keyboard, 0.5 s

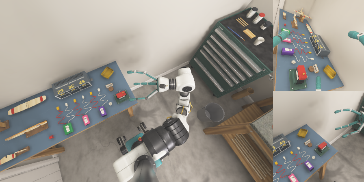R -28 621 272, -98 20 5, 5 -1 100, 157, tips 0 -85 200, 73 42 200, -73 42 200. Camera 891, 0 93 36, 100 0 0

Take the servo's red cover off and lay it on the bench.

> a27 f28 w7 i8 q4 l19 x39 thumb 0 20 0 index -16 -10 0 middle 16 -10 0
